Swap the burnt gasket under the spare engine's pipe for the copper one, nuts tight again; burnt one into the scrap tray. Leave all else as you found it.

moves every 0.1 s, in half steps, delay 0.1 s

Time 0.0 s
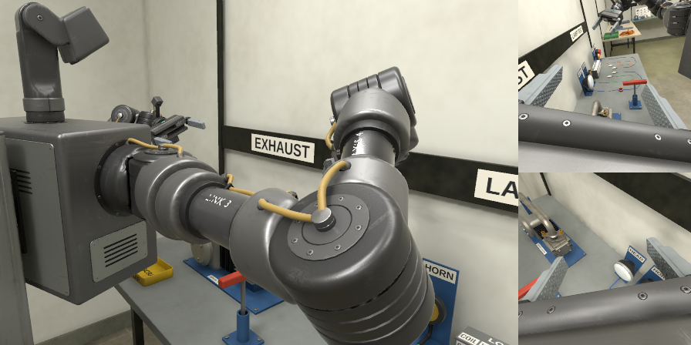C513 R552542425509550586597477504110e521535314 L455535517570507429433539437110e358568547

hold
R500496500 L500496500
R500488500e500488500 L500488500e500488500
R500476500e500476500 L500476500e500476500
R498466499e498464499 L498464499e498464499
R498456499e500456500 L498456499e500456500
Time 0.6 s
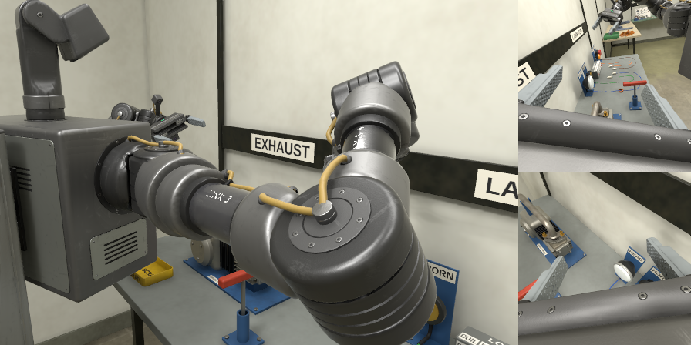C513 R552539426509550586597477504110e521531314 L455532517570507429433539437110e358564547

R498444499e502448501 L498444499e502446501
R500438500e504446502 L500440500e504444502
R500442500e502448501 L500442500e502446501
R500450500e500450500 L500450500e500450500
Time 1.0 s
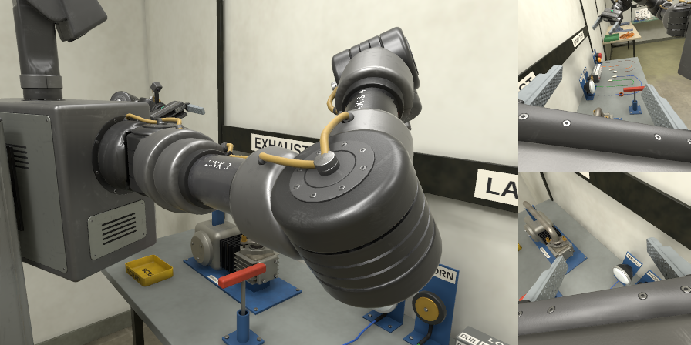C513 R552528425509550586597477504110e521521314 L455521517570507429433539437110e358554547

R500450500e500450500 L500450500e500450500
R500448500e500450500 L500450500e500450500
R500452500e500452500 L500454500e500452500
R500452500e500452500 L500452500e500452500
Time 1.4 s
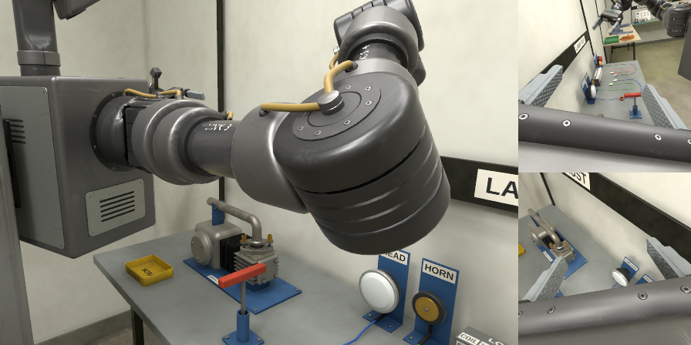C513 R552518425509550586597477504110e521511314 L455512517570507429433539437110e358544547

R500450500e500450500 L499450502e500450500
R500450500e500450500 L500448500e500450500
R499452502e500452500 L498452499e498452499
R499452502e500452500 L498452499e498452499
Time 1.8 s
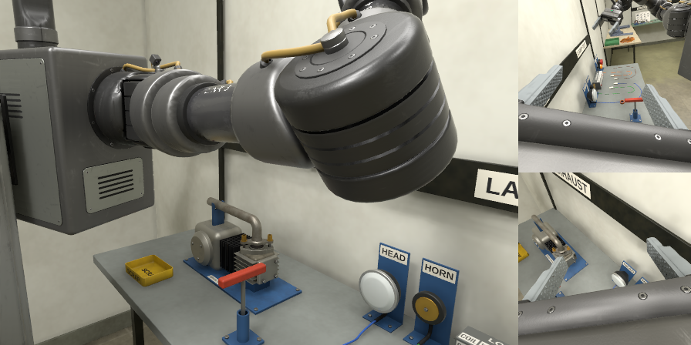C513 R552509425509550586597477504110e521502314 L455502517570507429433539437110e358535547

R500450500e498450499 L500452500e498452499
R498452499e498452499 L500454500e500452500
R498452499e498452499 L500454500e500452500
R500454500e500452500 L500452500e500452500
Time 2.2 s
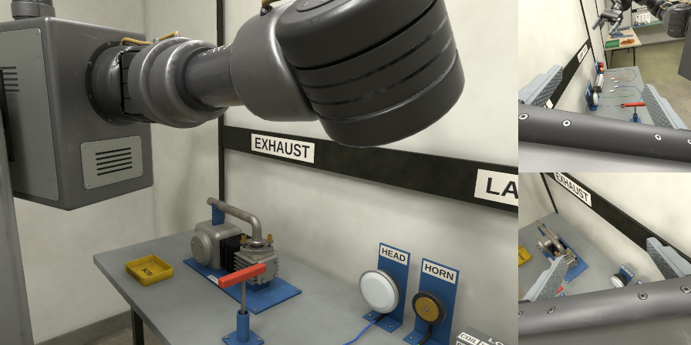C513 R552500425509550586597477504110e521493314 L455493517570507429433539437110e358525547

R500458500e498454499 L500456500e498456499
R500468500e496462498 L500468500e496464498
R500480500e496476498 L497482501e496478498
hold
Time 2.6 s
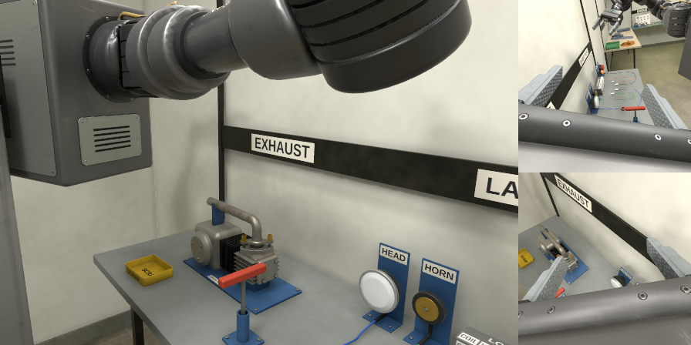C513 R552492425509550586597477504110e521485314 L455486517570507429433539437110e358518547

L500498500
hold
hold
hold
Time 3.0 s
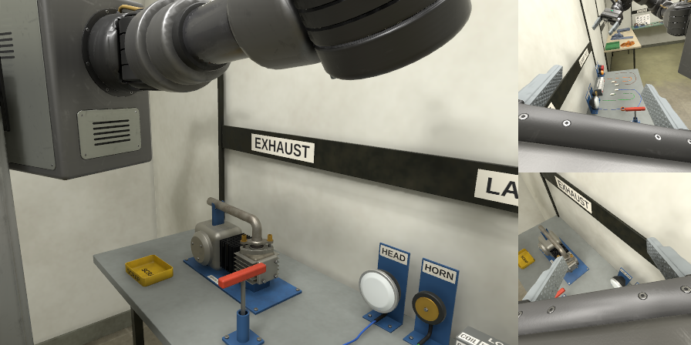C513 R552492425509550586597477504110e521485314 L455485517570507429433539437110e358518547

hold
B500500492
B500500476
R499500497 B500500457
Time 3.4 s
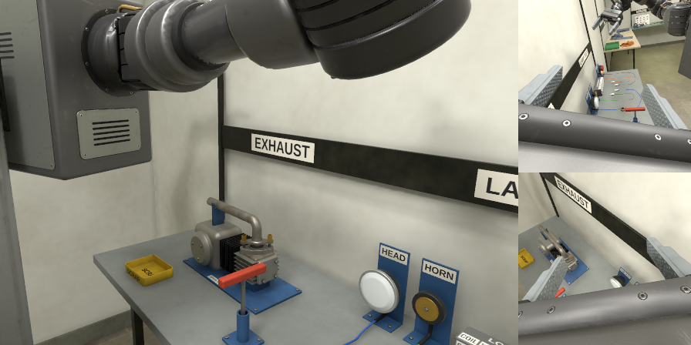C513 R552492422511550586597476501110e518485311 L457485516569507428431539438110e361518548

R501500494 B500500443
L505498494 B500500437
R501500494 L503498495 B500500439
B500500448
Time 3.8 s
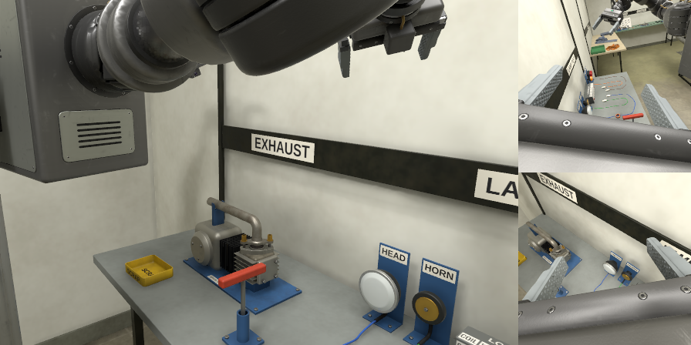C513 R553492396525550583596477485110e500485293 L475485504555507417422539451110e385518552

B500500464
B500500483
R498498508 L496500507
R501498507 L497500505
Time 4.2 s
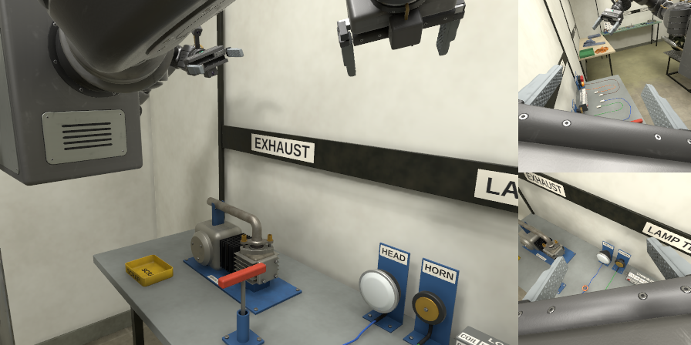C513 R551492386531550581595477478110e492485286 L481485499550507414419539456110e395518553

hold
hold
hold
R501504498 L498502499500498500500
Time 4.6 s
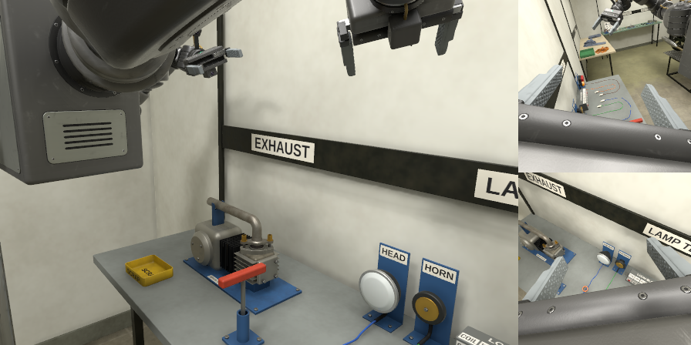C513 R552492386531550581595477479110e492485287 L481485500550507414419539456110e395518553

R504508502496502503496 L496508503499496502497
R508522506493506505500 L494522508499488506500
R516538513490510511490 L491536513498482512492
R525560517484516517500 L484554517498474517500
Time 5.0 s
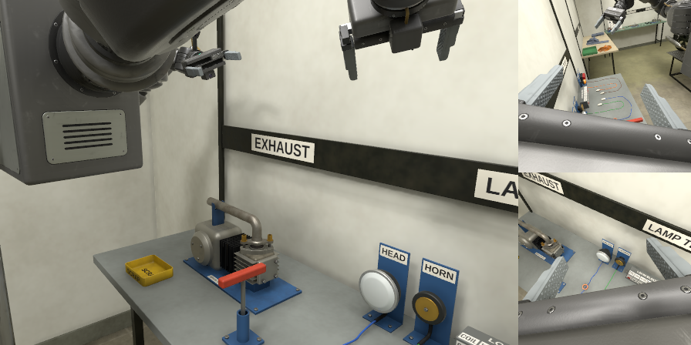C513 R553496387531554578595479476100e495483288 L480489501555509417421535451102e391521553

R532576526481520519495 L481562519497468519496
R534588534478520520500 L480568521496466521500
R533596544477520522495 L480572526496464521495
R529598553478520520500 L480572526495464522500
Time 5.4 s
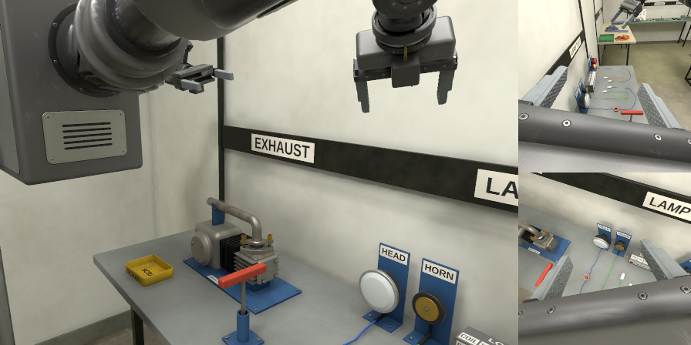C513 R559512393532568566594488467090e509480295 L476501505571515431430524433093e378530552

R519596559479518518495 L481572524498464521496
R508596563480518517500 L479572523498464521500
R500594565483516516497 L477572522498464521495
R490592567485514512500 L475572523495464522500
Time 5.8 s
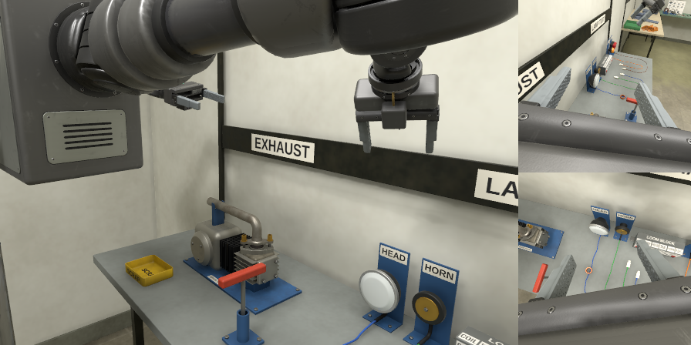C513 R562531405530580552590494457082e529485310 L472516509583525450445513417084e366535550

R481590567485514512496 L475572525495466522496
R469588567486514513500 L478576529498464521500
R463588566486514513497e567542609 L482578534498464521496
R456586563486512513500e556526604 L487578538498464521500
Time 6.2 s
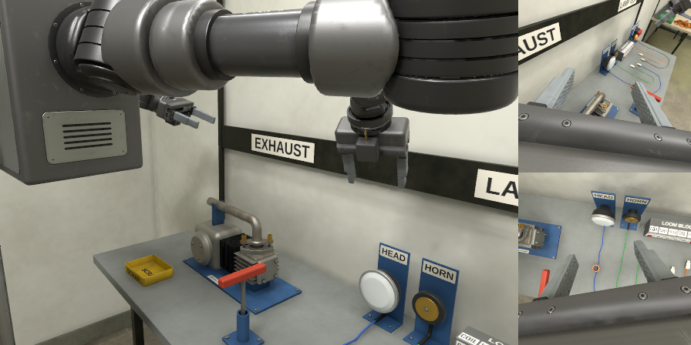C513 R557548418527586542586498449075e543495330 L468530515588536469465505406076e357538548

R449584559486512513496e549514609 L488580541495464522495
R437580555486512513500e543506617 L487582543497464523500
R430578552486512513497e537500619 L484584539497464523496
R425576544486512513500e532492625 L481582535498464521500e495524484
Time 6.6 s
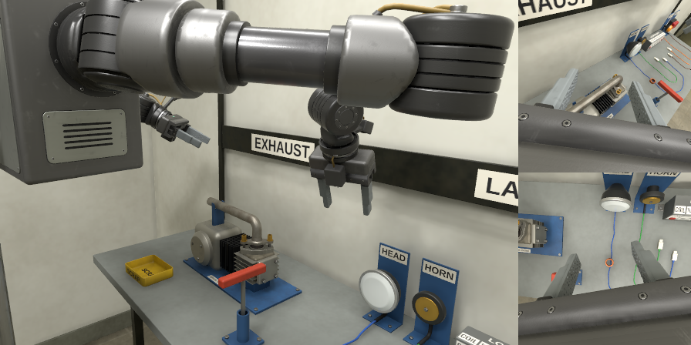C513 R546564429523592532582500443068e552496352 L465546523587549489489499401067e353541545

R419574539486514513496e523490629 L479582532496464521495
R412570531484514514500e515486639 L474580527498464521500
R406566525483514516495e505478645 L471576525497464523496
R403562517483516516500e497478643 L467574519497464523500
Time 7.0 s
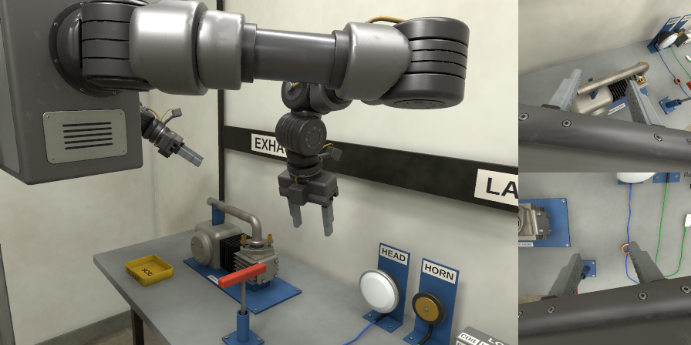C513 R529578436516596521576501435059e555494378 L461561528579561508513496401058e353545543

R401558509483516516495e486480639 L467572516498464521495e513494505
R396552500482518518500e478500624 L462568512498464521500e519476519
R398548492481518519497e474522606 L458562507498466521500e530458534
R407538488484516518500 L457548500497470519500e545448539
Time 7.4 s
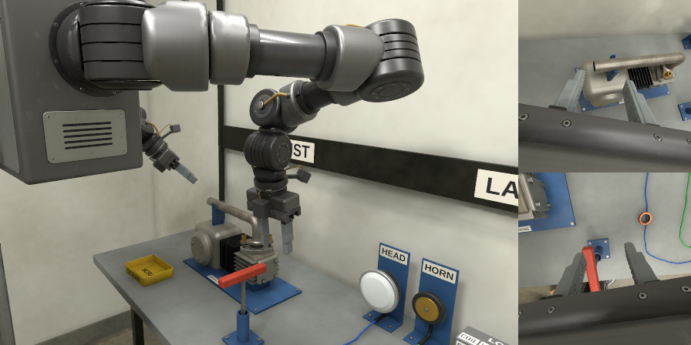C513 R509588437507599507568500427051e551493403 L453574531566571524536498407053e356542545

R424526485486512513500 L462534496496476516497e555446538
R449512485491508509500 L471516494497484510500e550450529
R470506489495506506500 L479506493499490506500e542458524
L488502496e523474512
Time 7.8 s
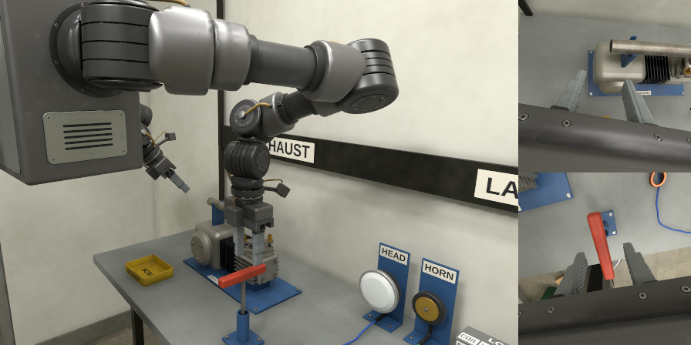C513 R498592434501600500563500423051e548498412 L447579530557576531548500412050e365533551

hold
L500502500499500502500
hold
hold
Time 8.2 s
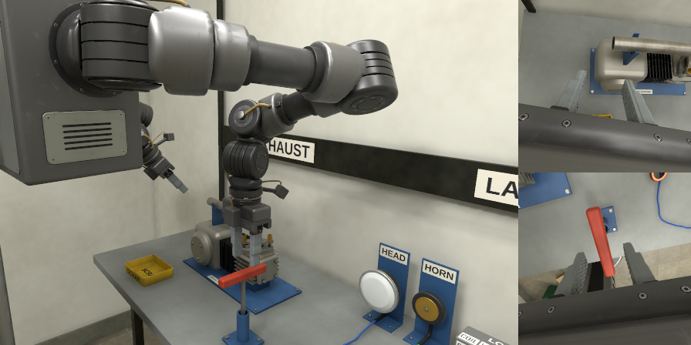C513 R498592434500600500563500422051e548498411 L447579530556577531548500412050e366531552

R498514499
R496534498
R494566499
R495586502
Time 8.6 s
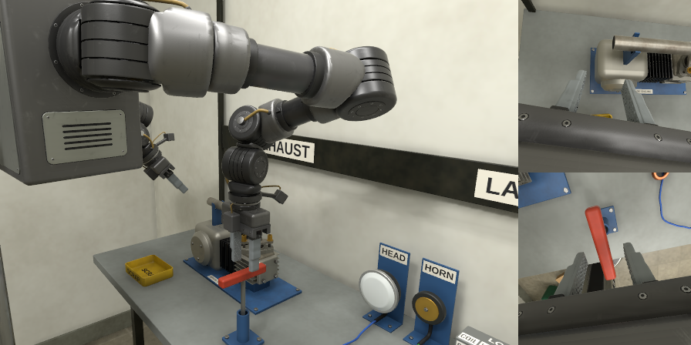C513 R497598434500600500563500422051e548503411 L447579530556577531548500412050e366531552

R496594500
R498584499
R498558499
R498534499
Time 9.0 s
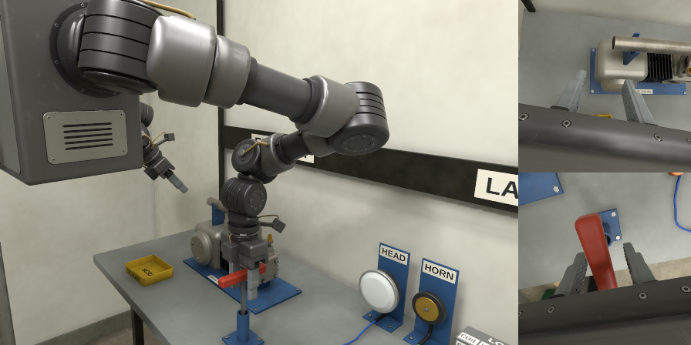C513 R496614434500600499563500422051e545517409 L447579530556577531548500412050e366531552

R499512502
R500504500
hold
R500500500500498500460
R500500500500498500460
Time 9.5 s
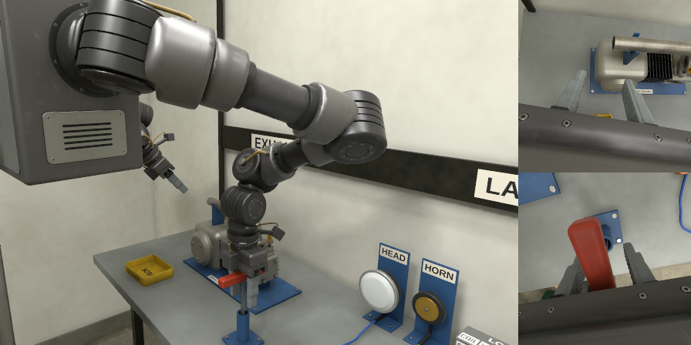C513 R496616434500600500563500422051e545518409 L447579530556577531548500412050e366531552

R500500500500500500460
R500498500500500500460
R500498500500500500472
hold
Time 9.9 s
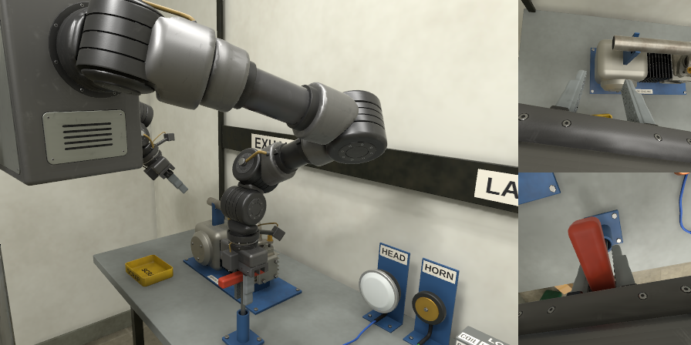C513 R496616434500600500563500423020e545518409 L447579530556577531548500412050e366531552

hold
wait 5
R498482499
R498464499e506468510
R500432500e510444515
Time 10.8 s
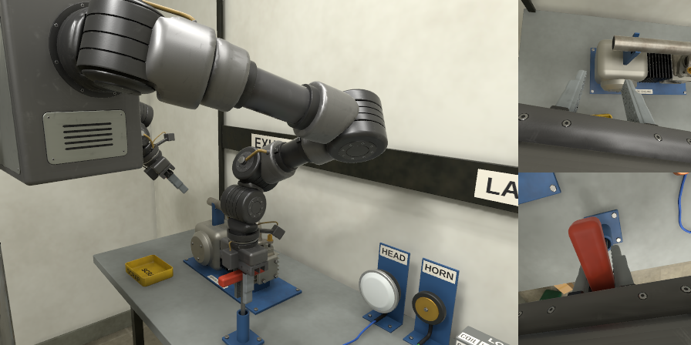C513 R496613434500600500563500423020e545516409 L447579530556577531548500412050e366531552

R499406502e510426519
R496390507e510410523
R494390515500496500500e506404528
R491406538500490500500e489414542
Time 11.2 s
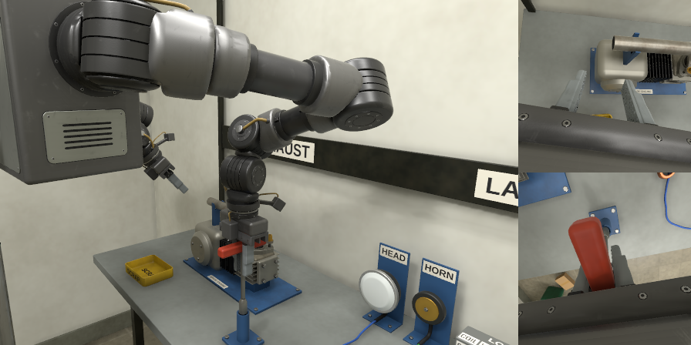C513 R496594435500600501564500423020e547500413 L447579530556577531548500412050e366531552

R486422565500482500500e481424553
R484438591500476500500e468436565
R480448603500472500500e458428573 L499500502
R479450609500470500500e450428573
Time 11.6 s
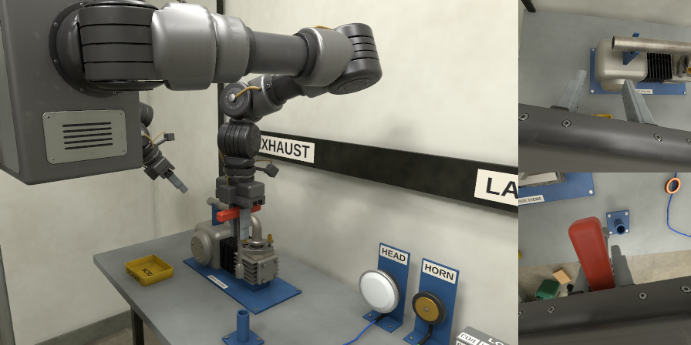C513 R493581450500600500574500433020e542486425 L447579530556577531548500412050e366531552

R479450609500470500500
R479452609500470500500
R482458603502470501500
R490472592502474501500
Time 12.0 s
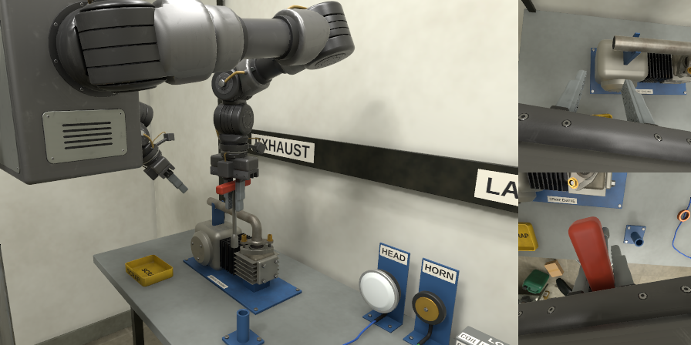C513 R489572471500600500586500450020e532476437 L447579530556577531548500412050e366531552

R499490579502478501500
R510506564500482500500
R515518549501484498500
R515518532501488498500
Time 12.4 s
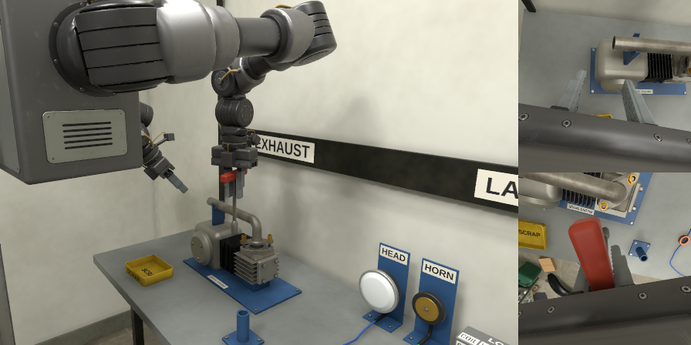C513 R490573484500600499592500462020e526477443 L447579530556577531548500412050e366531552

R510514519
R504506509502498501500
hold
R500498500
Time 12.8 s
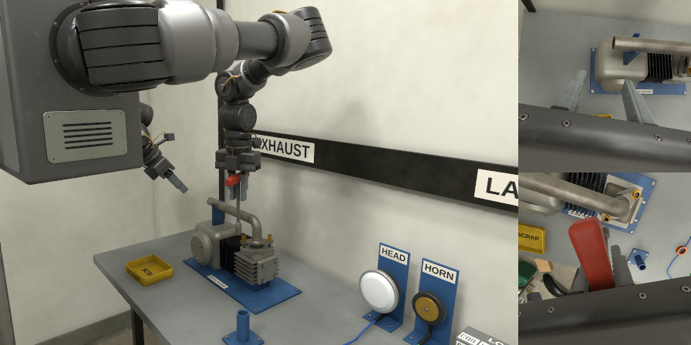C513 R491575487500600500593500464020e526478444 L447579530556577531548500412050e366531552

hold
hold
R502500510498500495500
R504502518496500491500
R505506525493500487500
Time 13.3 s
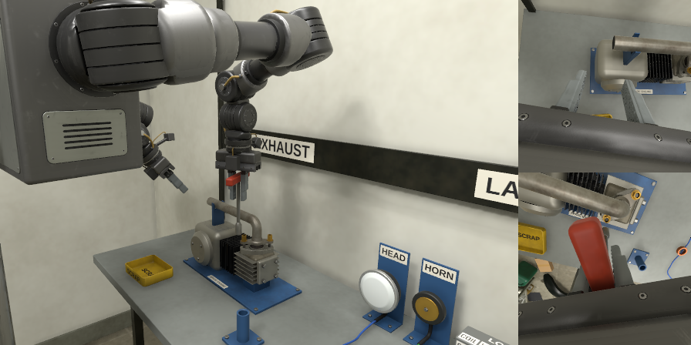C513 R492575488501600500593499464020e523478446 L447579530556577531548500412050e366531552

R505510525495500488500
R502512517497500492500
R503512506500500496500
R506506497
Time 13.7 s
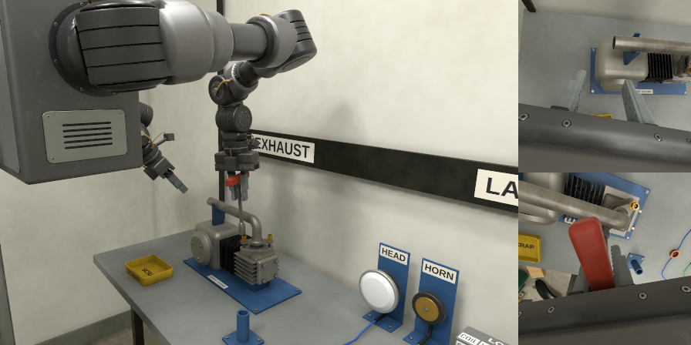C513 R492577492508600496593491465020e518479451 L447579530556577531548500412050e366531552

R513502493
R514500491502494505500
R512500495503492508500
R512500495504502509500
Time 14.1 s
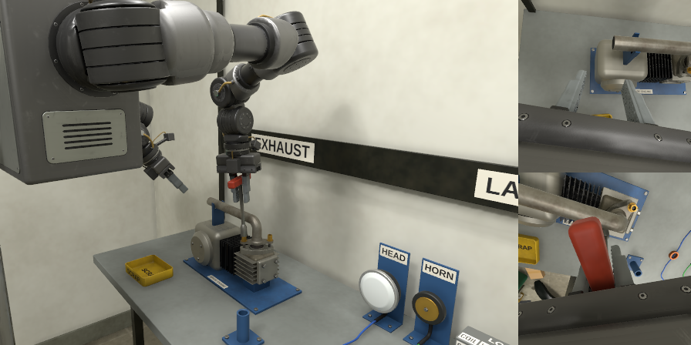C513 R494578491506600498594494467020e522480448 L447579530556577531548500412050e366531552

R509500496504516509500
R506502497503512506500
R500504500501498503500
hold
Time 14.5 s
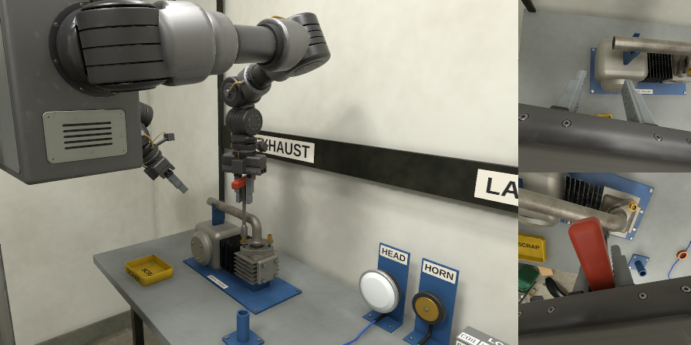C513 R495578491500600500592500462020e525481445 L447579530556577531548500412050e366531552

R497500501498496499500
hold
hold
hold
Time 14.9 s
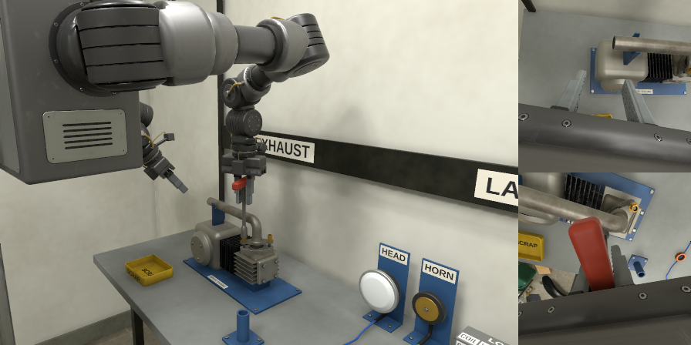C513 R495578491500600499593499464020e525481445 L447579530556577531548500412050e366531552

R500506500
R500512500500492500500
R500510500500454500500e493490505
R500502500500412500500e490476506
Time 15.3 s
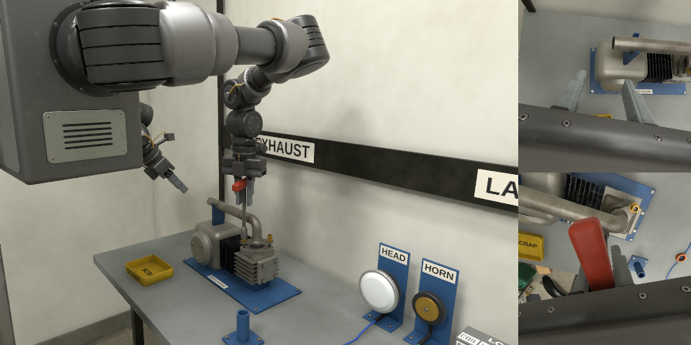C513 R495580491500600500595500468020e524482446 L447579530556577531548500412050e366531552

R500498500500384500500
R500498500501376498500
R500498500501376498500
R500500500500384500540e481470510
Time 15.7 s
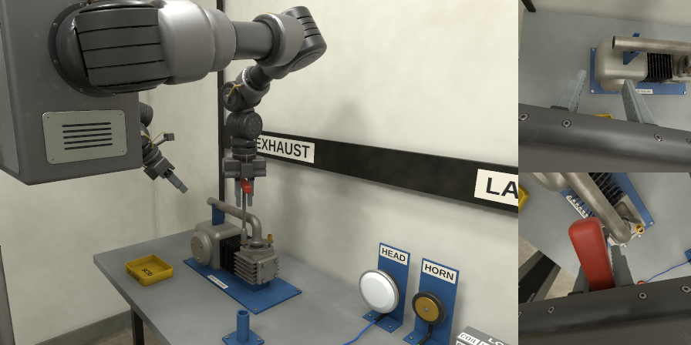C513 R495580491500600500591500542020e522476447 L447579530556577531548500412050e366531552

R500500500500424500540
R500500500501464498540
R500498500501492498540
R501500498500500500540
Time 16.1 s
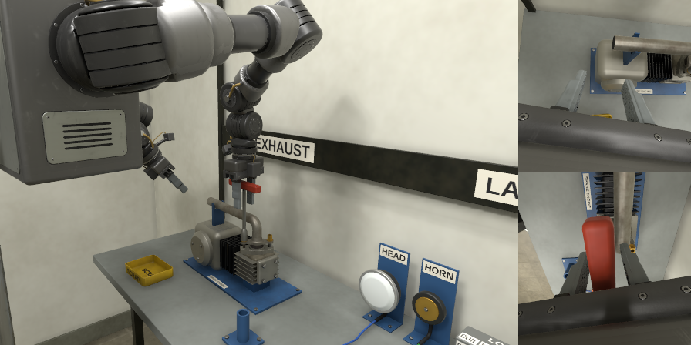C513 R495580491500600500564500577057e520473448 L447579530556577531548500412050e366531552

R501500498500502500540
R501500498500500500532
hold
R500500500500500500500
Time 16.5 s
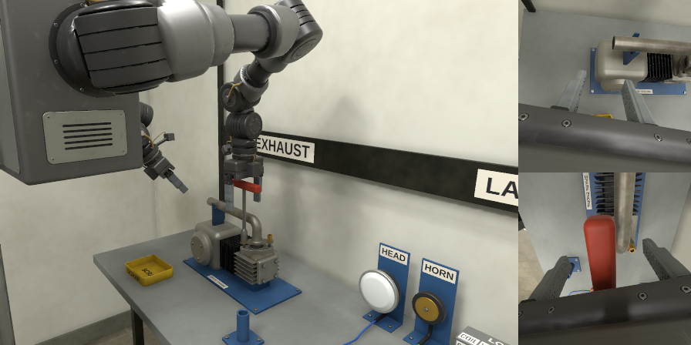C513 R495580491500600500564500577110e520473448 L447579530556577531548500412050e366531552

R500500500
R501496503
R508480511511500497500
R521464520522502493500
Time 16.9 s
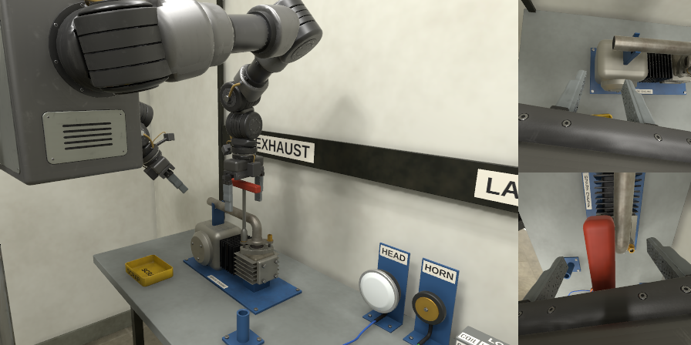C513 R495579492501600502564498577110e521472447 L447579530556577531548500412050e366531552

R553454512527510492500
R583452501528520494500
R597454501529526497500
R590456513530528500500
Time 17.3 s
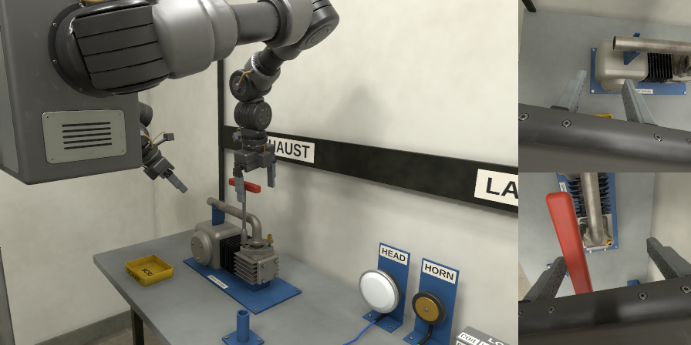C513 R509570494506598520571482568110e530467436 L447579530556577531548500412050e366531552

R568462533527528500500
R543468552521526502500
R510484564513526505500
R481496562506526505500
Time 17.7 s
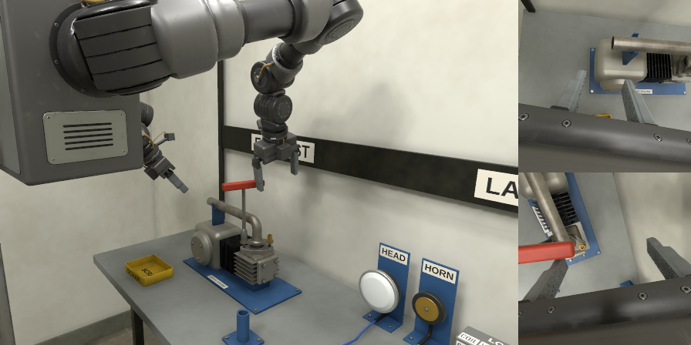C513 R518564502509594533583474550110e534467431 L447579530556577531548500412050e366531552

R454504546503526508500
R438504524503526508500e468504540
R431502489504526509500
R432502462504526509500
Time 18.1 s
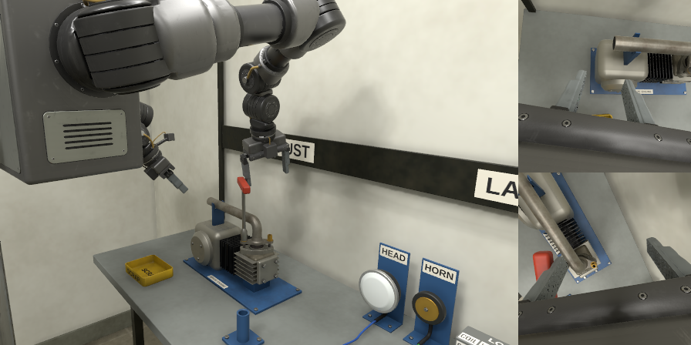C513 R508565508510594533591478534110e528468439 L447579530556577531548500412050e366531552

R445504433503526508500
R468506418502526510500
R500506410502526510500
R528504411502526510500e549498436
